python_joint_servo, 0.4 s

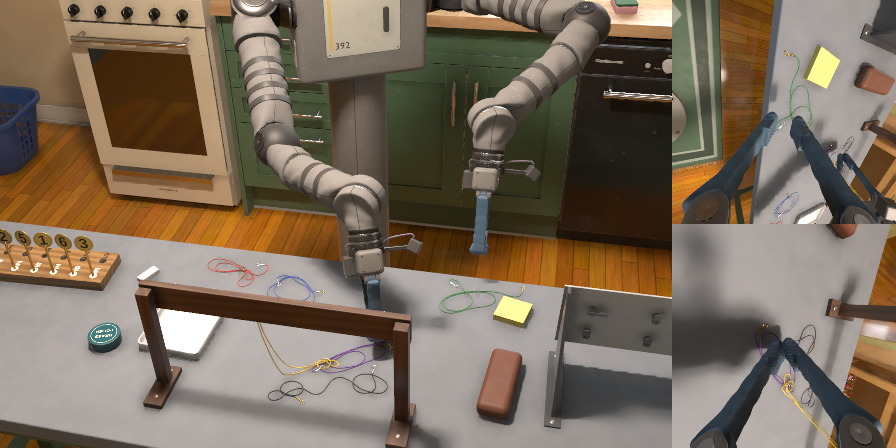R joints 56 4 -32 53 39 -86 -39, 803 -134 866, 55 -2 -84, 84 -3 55, 0. L joints 92 36 -108 98 84 -61 -26, 636 121 898, 42 -19 -88, 80 -37 47, 20. Camera 1907 -356 1965, -79 12 -60, 18 98 -5
right.servo_j([0.975, 0.062, -0.567, 0.929, 0.689, -1.497, -0.675])
right.gripper.move(0.000)
left.servo_j([1.598, 0.637, -1.880, 1.716, 1.471, -1.067, -0.461])
left.gripper.move(0.020)

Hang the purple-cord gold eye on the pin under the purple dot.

right.servo_j([0.934, 0.105, -0.596, 0.914, 0.714, -1.327, -0.869])
left.servo_j([1.598, 0.636, -1.880, 1.716, 1.472, -1.068, -0.460])
